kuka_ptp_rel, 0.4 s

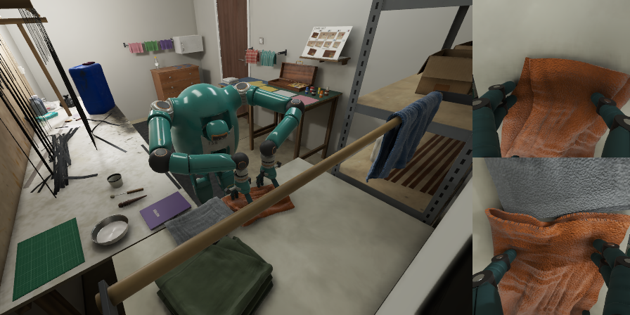R joints 78 38 -76 94 -105 81 70, 456 -71 844, 5 0 -100, -100 -4 -5, 114, tips 0 -63 146, 12 69 145, -12 69 145. L joints 84 42 -86 97 -100 74 77, 446 86 844, 5 2 -100, 100 4 5, 113, tips 0 69 143, 12 -61 147, -12 -61 147. Torso joints 486. Base. Camera 1040 -444 1554, -72 43 -54, 54 84 -5

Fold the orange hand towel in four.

R: PTP_REL {A1 0.27, A2 -0.44, A3 0.14, A4 -1.41, A5 0.31, A6 -0.01, A7 -0.96}
R: GRIP(126.0)
R: SET_thumb({thumb_x 0.0, thumb_y -5.1, thumb_z -0.2})
R: SET_index({index_x 0.0, index_y 2.4, index_z 0.7})
R: SET_middle({middle_x 0.0, middle_y 3.3, middle_z 0.3})
L: PTP_REL {A1 0.07, A2 -0.41, A3 0.17, A4 -1.53, A5 0.40, A6 0.01, A7 -1.19}
L: GRIP(126.1)
L: SET_thumb({thumb_x 0.0, thumb_y 2.6, thumb_z 0.0})
L: SET_index({index_x 0.0, index_y -4.9, index_z 0.1})
L: SET_middle({middle_x 0.0, middle_y -5.0, middle_z 0.1})
